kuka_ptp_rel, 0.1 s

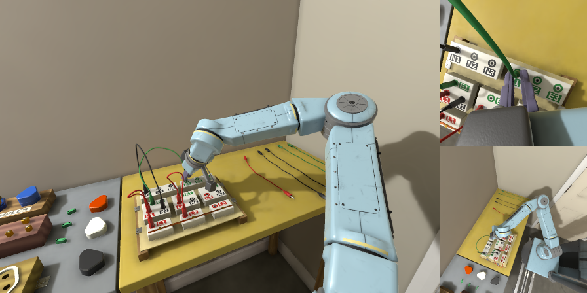R joints 51 57 93 118 -99 58 30, 564 92 74, 49 29 -82, 51 -86 0, 10. Torso joints 349. Camera 0 198 426, 84 -35 -41, -39 -92 -4

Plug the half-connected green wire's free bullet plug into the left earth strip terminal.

PTP_REL {A1 -0.12, A2 0.20, A3 -0.44, A4 0.24, A5 -0.51, A6 -0.31, A7 0.50}
GRIP(0.4)
